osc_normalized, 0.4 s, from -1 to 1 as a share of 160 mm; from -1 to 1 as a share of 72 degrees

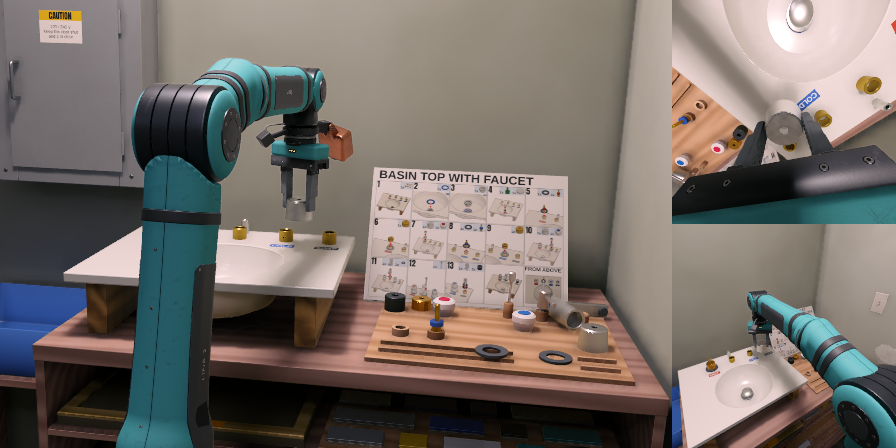R 692 -153 1037, 0 0 -100, 61 79 0, 48. Base. Camera -841 -192 1328, 98 -2 -21, -2 -100 3

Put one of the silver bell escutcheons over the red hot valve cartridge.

[0.244, 0.513, 0.109, 0.000, 0.000, 0.000, 0.23, 0.000, 0.000, 0.000]
